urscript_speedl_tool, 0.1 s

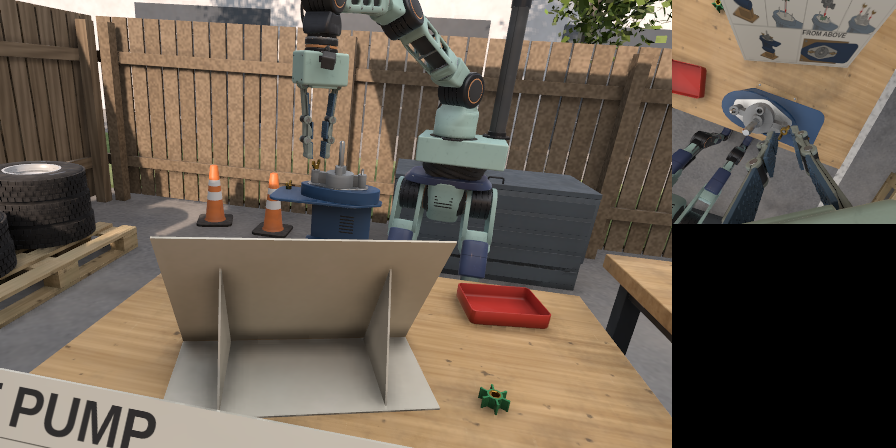R -30 142 877, 1 100 0, -89 1 -45, 25. Base. Camera 479, 2 33 94, 100 -7 0

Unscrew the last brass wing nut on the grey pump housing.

speedl(in_tool([0.000, -0.005, 0.000, -0.04, -0.06, 2.05]), a=5)
rq_move(209)
set_base([0.000, 0.000, 0.00])
